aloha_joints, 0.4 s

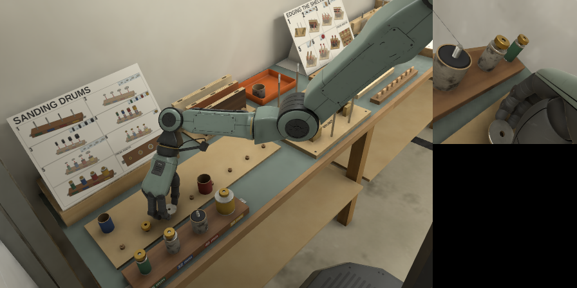R joints -32 31 59 37 -82 -80, 511 426 37, 0 2 -100, -34 94 2, 35, tips 19 28 149, 31 82 150, 8 83 150, -13 51 67. Torso joints 766. Base. Camera -126 736 815, 60 -49 -63, -68 -72 -9
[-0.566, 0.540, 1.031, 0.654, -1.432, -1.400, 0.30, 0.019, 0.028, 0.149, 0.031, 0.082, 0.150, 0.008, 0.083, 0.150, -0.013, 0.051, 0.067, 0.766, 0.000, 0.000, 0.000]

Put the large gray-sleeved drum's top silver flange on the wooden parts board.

[-0.565, 0.544, 1.002, 0.657, -1.413, -1.415, 0.18, 0.020, 0.044, 0.146, 0.030, 0.076, 0.148, 0.007, 0.075, 0.148, -0.013, 0.051, 0.067, 0.766, 0.000, 0.000, 0.000]
